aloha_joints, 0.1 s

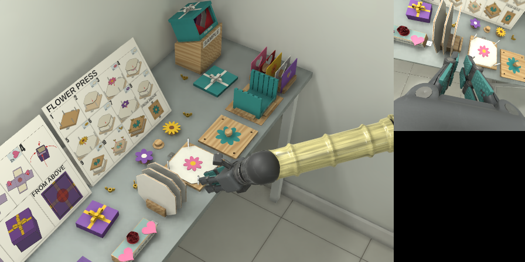R joints 117 54 61 118 63 50 62, 798 -206 952, 66 17 -74, 25 -97 0, 14. Torso joints 541. Base. Camera 90 432 2143, 53 -44 -72, -64 -77 0
[2.044, 0.949, 1.062, 2.061, 1.098, 0.881, 1.077, 0.13, 0.541, 0.000, 0.000, 0.000]

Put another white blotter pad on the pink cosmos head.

[2.034, 0.900, 1.069, 2.042, 1.105, 0.864, 1.079, 0.13, 0.541, 0.000, 0.000, -0.029]
